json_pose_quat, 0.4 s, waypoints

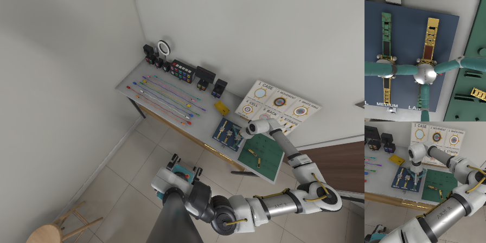R 539 -246 4, 0 0 -100, -42 -91 0, 33, tips 0 -21 166, 21 12 167, -21 12 167. Base. Camera 135 19 952, 31 18 -93, 49 -87 -1
{"arm": {"position": [0.539, -0.246, 0.004], "rotation": [0.000, 0.976, -0.216, 0.000], "gripper": 0.033, "thumb": [0.000, -0.021, 0.166], "index": [0.021, 0.012, 0.167], "middle": [-0.021, 0.012, 0.167]}, "base": [0.000, 0.000, 0.000]}

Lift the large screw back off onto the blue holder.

{"arm": {"rotation": [-0.001, 0.951, 0.308, -0.001], "gripper": 0.019, "thumb": [0.000, -0.020, 0.166], "index": [0.017, 0.010, 0.165], "middle": [-0.016, 0.009, 0.165]}}
